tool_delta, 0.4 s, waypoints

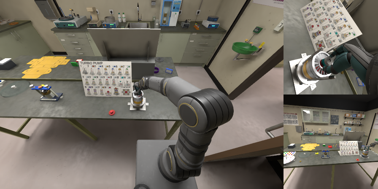R -29 524 466, -1 100 4, -50 -4 87, 20, tips 12 17 104, 13 62 105, 6 37 62. Base. Head 0 50. Camera 688, 0 77 64, 100 0 0

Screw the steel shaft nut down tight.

R501503498498505408500t499500500i500499501m500500499 B500500500 E503500
